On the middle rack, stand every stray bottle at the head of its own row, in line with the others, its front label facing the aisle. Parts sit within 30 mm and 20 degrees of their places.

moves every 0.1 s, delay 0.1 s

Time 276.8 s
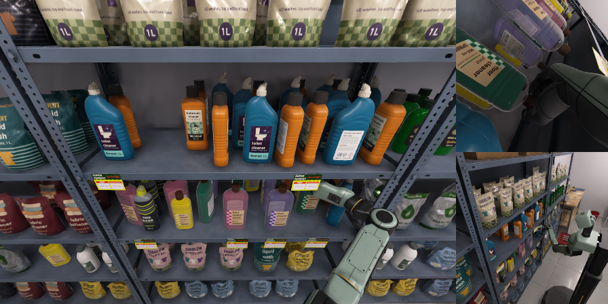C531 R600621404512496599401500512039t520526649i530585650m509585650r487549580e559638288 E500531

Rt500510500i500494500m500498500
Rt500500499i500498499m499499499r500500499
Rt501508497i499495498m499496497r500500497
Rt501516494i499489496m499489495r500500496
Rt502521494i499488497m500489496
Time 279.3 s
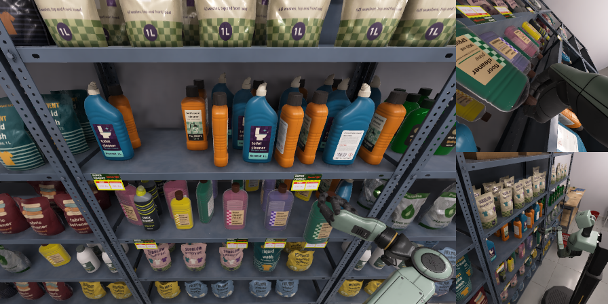C531 R594618365501497600400500501025t521534648i531578649m508578650r486551568e557649270 E500531

R462497480501495500500
R457498485500495501500
R453498488500496501500
R449498491501496500500
R447498494501496500500
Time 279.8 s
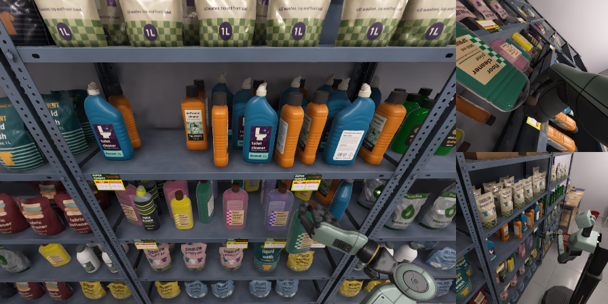C531 R571618355494497600400500494025t521534648i531578650m508578650r486551568e544659263 E500531

R446498496
R446498497500498501500
R446498499501498500500
R447498501501498500500
R447498502t498525492
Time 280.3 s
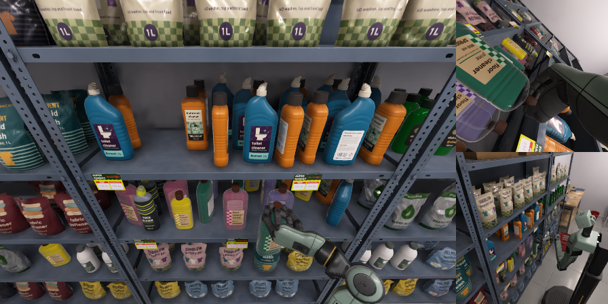C531 R541618354491496600400501491025t521534648i531578650m508578650r486551568e526666258 E500531

R447498503
R446499505501501500500
R447499508501503500500
R451498511500504500500
R455498512500505501500
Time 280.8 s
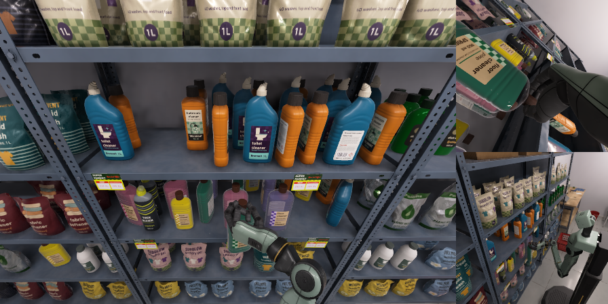C531 R512618358494496600400500494025t521534648i531578650m508578650r486551568e510670249 E500531

R460498513501507501500
R464498514501508500500
R467498515500508500500
R469498516500508500500
R472498516501508500500
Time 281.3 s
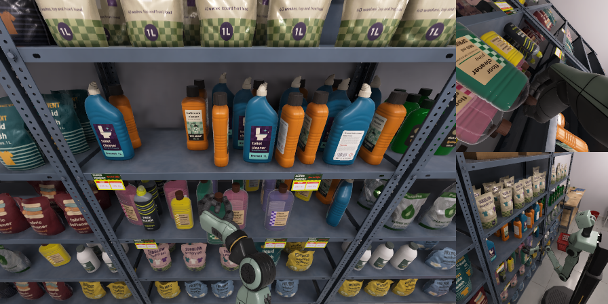C531 R492618366509497600400500509025t521534648i530578649m508578650r486551568e503671243 E500531

R476498515501508500500t497525491
R480498513501508500500
R485498511501506500500
R489498508501504499500
R494500505500503499500
